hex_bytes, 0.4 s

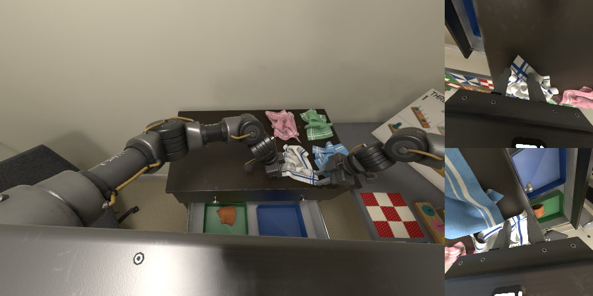R 383 636 269, -34 94 7, -21 0 -98, 33. L 228 636 304, 50 87 1, -3 0 100, 35. Base. Camera 1053, 0 84 54, 100 0 0

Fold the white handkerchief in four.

8167FD845800800800B3081E804833800800800ADA800800800
